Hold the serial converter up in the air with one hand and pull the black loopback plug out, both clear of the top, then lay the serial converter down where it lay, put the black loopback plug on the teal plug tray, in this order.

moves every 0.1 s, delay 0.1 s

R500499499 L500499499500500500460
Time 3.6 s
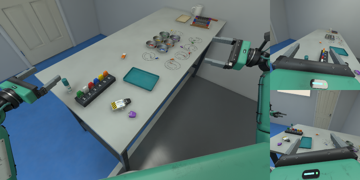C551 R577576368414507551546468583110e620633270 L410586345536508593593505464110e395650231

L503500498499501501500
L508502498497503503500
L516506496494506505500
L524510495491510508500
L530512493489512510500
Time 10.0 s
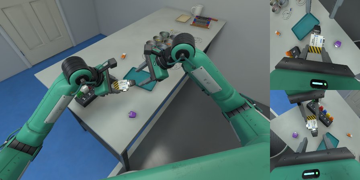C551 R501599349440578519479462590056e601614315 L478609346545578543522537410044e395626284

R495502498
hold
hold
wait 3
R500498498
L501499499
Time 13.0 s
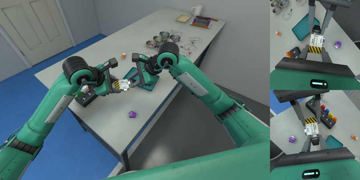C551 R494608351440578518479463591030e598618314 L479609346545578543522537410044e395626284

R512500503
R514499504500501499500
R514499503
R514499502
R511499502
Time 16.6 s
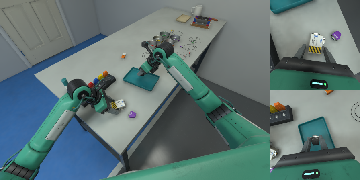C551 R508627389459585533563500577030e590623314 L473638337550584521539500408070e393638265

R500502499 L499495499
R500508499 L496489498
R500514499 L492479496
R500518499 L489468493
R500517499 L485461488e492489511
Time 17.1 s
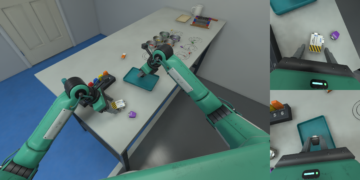C551 R508631389459585533563500577030e591625312 L471632336550584521539500408070e390636268

R500513499 L483458484e482482510
R500507499 L481460479e469474508
R499503499 L479461475e459466505
L482469476e467472501
R500500499 L488478483e478480500
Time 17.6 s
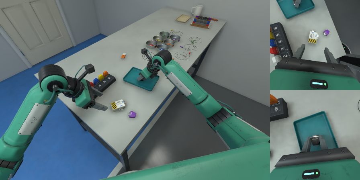C551 R508637389459585533563500577030e591626310 L461612327550584522539501408070e376623271

L494487490e486486500
hold
hold
L500500499
hold
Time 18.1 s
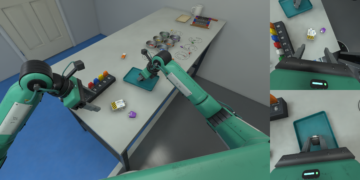C551 R508637389459585533563500577030e591626310 L459607323550584521539500408070e372619271

R500498499500500500526
hold
R500499499
hold
R501496498
R503489497
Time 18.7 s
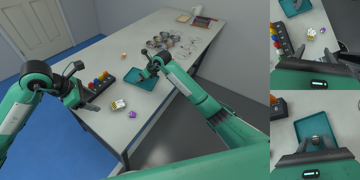C551 R508637389459585533563500577056e591626310 L459607323550584521539500408070e372619271

R507478495
R510467491
R513461486e508490506
R517459482e510490504
R519460479
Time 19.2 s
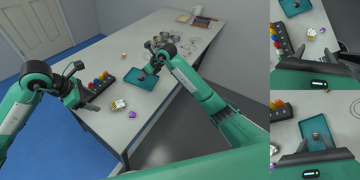C551 R513622384459585534563500577056e596622312 L459607323550584521539500408070e372619271

R521461476
R519468478
R513477484
R507487490
hold
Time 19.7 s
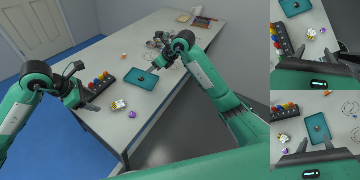C551 R521607375459585534563500577056e602617312 L459607323550584521539500408070e372620271

hold
hold
hold
hold
hold
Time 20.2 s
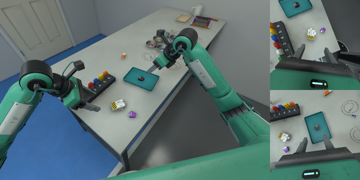C551 R521606374459585533563500577056e602617312 L459607323550584521539500408070e372620271

hold
hold
hold
hold
hold
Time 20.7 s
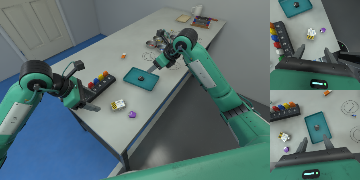C551 R521606374459585533563500577056e602617312 L459607323550584521539500408070e372620271

done
